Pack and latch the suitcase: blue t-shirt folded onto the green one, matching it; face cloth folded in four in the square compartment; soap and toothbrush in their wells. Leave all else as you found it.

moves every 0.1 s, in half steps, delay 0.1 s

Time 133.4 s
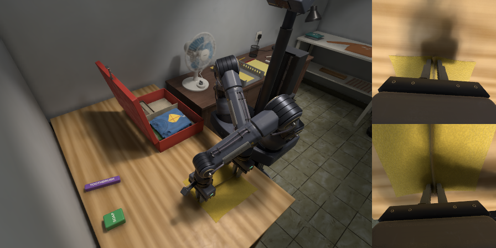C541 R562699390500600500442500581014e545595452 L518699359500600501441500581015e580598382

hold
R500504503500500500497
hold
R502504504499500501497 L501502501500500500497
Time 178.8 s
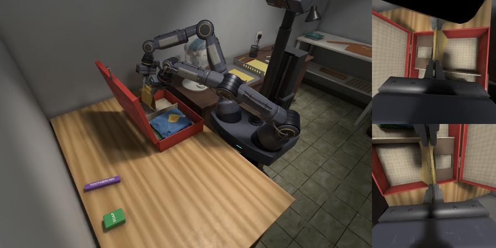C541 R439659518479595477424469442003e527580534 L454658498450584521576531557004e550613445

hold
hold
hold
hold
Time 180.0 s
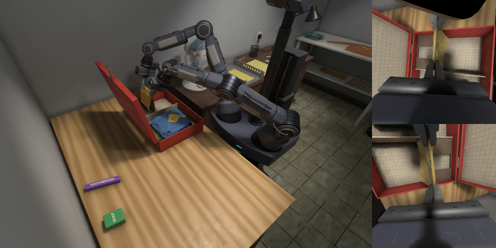C541 R437662517477594475425466443003e525581534 L452661497448583520575533557004e549613445

R496522496496500507500 L497520494496500504500
R497524497495500506500 L498524496496500507500
R500526497495500506500 L500528497496500507500e495504493
R501526499497502506500 L501526499496500504500
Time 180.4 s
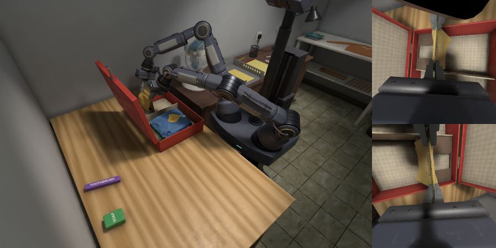C541 R435667516473592472426462444003e524582534 L451666497445582517574538556004e549614444

R506522503499502504500 L507524501497500503500
R516520509499500501500 L517520511
R526516516 L528514517
R529508521501500499500 L532508521501500499500
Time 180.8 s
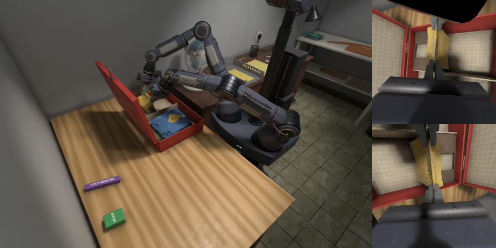C541 R437672518471591471427460445003e524582535 L452671498444581516573540555004e549614443

R534506523503500497500 L532508521503500497500
R532508521504500496500 L531508520504500496500
R531510523505500494500 L532510521504500493500
R528514520505500491500 L531514520505500491500
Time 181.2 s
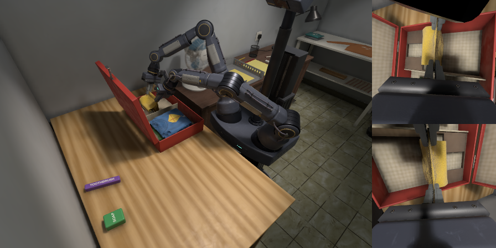C541 R443674522473593474426463444003e527581536 L459673503446582518574537556004e551611444

R528518520507500490500 L531520520507500490500
R526522519509500490500 L528522517509500490500
R528522517509500490500 L526524516509500490500
R525522514508500488500 L525522514508500488500
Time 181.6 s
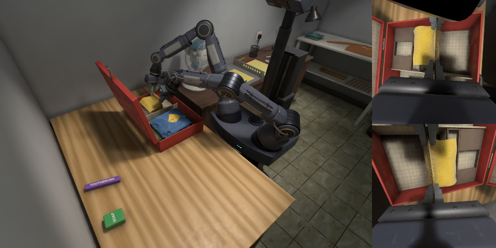C541 R449679527480596479424472442003e527581536 L464678507452585523577528558004e551611444

R523522516509500487500 L525522514509500487500
R521522516511500488500 L522522515509500487500
R520522513509500490500 L520522513509500487500
R520520513508500488500 L520520513508500488500
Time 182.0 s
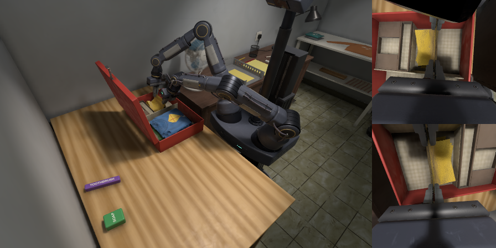C541 R453684530489598485421483441003e525582535 L468683510460587528579517559004e549613443

R519518512508500488500 L519518512508500488500
R517516511509500490500 L517518511508500491500
R516516509508500491500 L516516509508500491500
R515514508508500491500 L516514509508500491500
